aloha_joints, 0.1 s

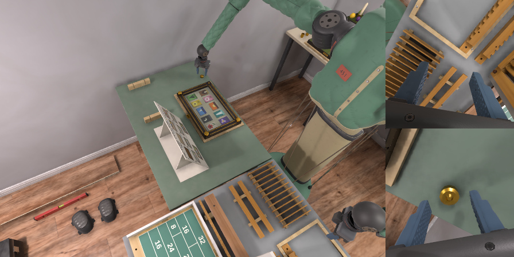R joints 60 93 -114 89 94 -36 129, 363 -856 42, 0 0 -100, 71 -71 0, 54. L joints 20 77 -32 134 74 -90 -17, 503 408 334, 0 0 -100, 92 39 0, 58. Torso joints 940. Base. Camera 1063 297 1267, -27 -49 -83, -88 47 1
[0.354, 1.351, -0.559, 2.337, 1.288, -1.573, -0.303, 0.52, 1.043, 1.623, -1.984, 1.551, 1.643, -0.625, 2.244, 0.49, 0.940, 0.000, 0.000, 0.000]

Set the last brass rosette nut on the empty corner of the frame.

[0.354, 1.352, -0.559, 2.337, 1.288, -1.573, -0.303, 0.52, 1.019, 1.592, -1.999, 1.522, 1.663, -0.587, 2.237, 0.49, 0.940, 0.000, 0.000, -0.001]
